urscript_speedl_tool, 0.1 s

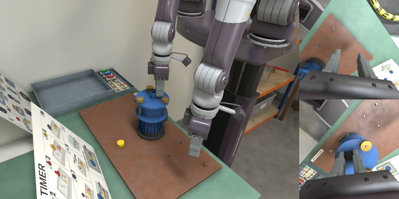R 51 436 687, 0 100 0, 2 0 -100, 23. L 149 460 437, 0 100 0, -35 0 -94, 46. Base. Camera 639, 2 57 82, 100 -3 0

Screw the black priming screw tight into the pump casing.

speedl(in_tool([0.000, 0.000, 0.000, 0.00, 0.00, -0.97]), a=5) # right
rq_move(165) # right
speedl(in_tool([0.000, 0.000, 0.000, 0.00, 0.00, 0.00]), a=5) # left
rq_move(130) # left
set_base([0.000, 0.000, 0.00])
